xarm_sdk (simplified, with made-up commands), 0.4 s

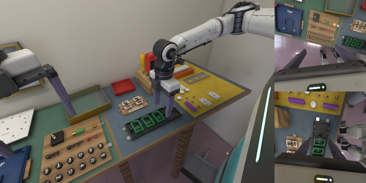R 382 -216 64, -1 -1 -100, -93 37 0, 74. L 478 156 243, 0 0 -100, 0 -100 0, 128. Base. Camera 179 126 474, 56 -55 -62, -74 -66 -9
right.set_servo_cartesian([382.1, -216.4, 63.7, 179.7, -0.4, -111.9])
right.set_gripper_position(494)
left.set_servo_cartesian([477.9, 156.1, 243.1, -180.0, 0.0, 0.1])
left.set_gripper_position(850)
base.move(0.0, 0.0, 0.0)

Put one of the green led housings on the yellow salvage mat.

right.set_servo_cartesian([390.2, -197.5, 63.8, 179.8, 0.1, -111.9])
left.set_servo_cartesian([477.9, 156.2, 243.3, -180.0, 0.0, 0.1])
